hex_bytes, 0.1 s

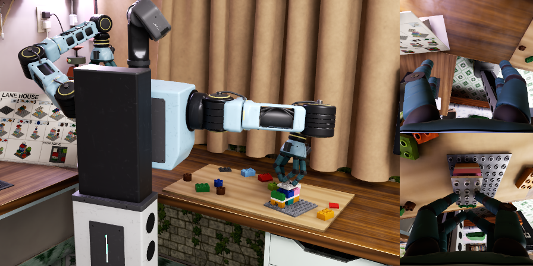R 296 606 1616, -25 94 -24, 69 0 -72, 28, tips 19 -21 131, 19 23 132, -19 6 127, -19 -6 127. L -369 347 1968, 0 100 0, 94 0 -33, 112, tips 19 66 131, 19 -66 131, -19 -66 131, -19 66 131. Base. Camera 1453, 0 27 96, 100 -1 0

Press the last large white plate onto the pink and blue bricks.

800800800800800800E1B800800800800800800800800800800800800800800800800800800000800800800800800800800800800800800800800800800
